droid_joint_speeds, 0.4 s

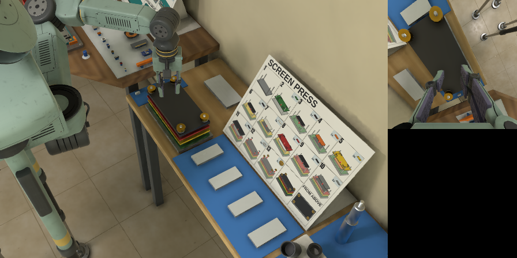R joints -80 110 72 126 64 92 70, 575 73 140, 0 1 -100, -87 49 0, 36. Torso joints 530. Camera 154 -799 1099, 32 55 -77, 86 -51 -1

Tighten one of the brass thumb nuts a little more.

[0.64, -0.01, 0.09, -0.19, 0.07, 0.02, -2.04, 0.70, 0.001]
